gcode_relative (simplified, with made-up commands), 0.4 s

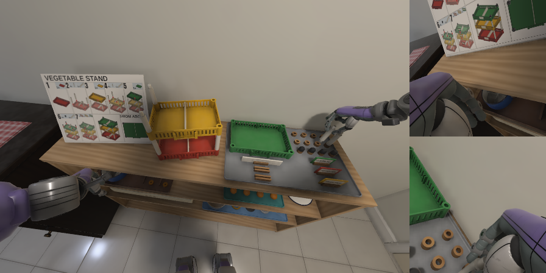R 457 -560 110, 0 0 -100, 95 30 0, 9, tips 14 34 124, 24 57 125, 6 60 125, -10 41 61. L 305 345 42, 0 0 -100, -77 -64 0, 26, tips 15 -26 124, 24 -67 125, 6 -67 126, -10 -40 66. Base. Head -4 50. Camera 106 -6 529, 64 -5 -76, -7 -100 0

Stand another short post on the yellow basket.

T1 G91 G1 X14.4 Y54.2 Z31.3 A1.2 B-2.4 C1.9 S0.0
T1 M100 (thumb) 0.9 0.8 -0.2
T1 M100 (ring) 0.0 1.0 -2.9
T2 G91 G1 X0.0 Y0.0 Z0.0 A0.0 B0.0 C0.0 S26.0
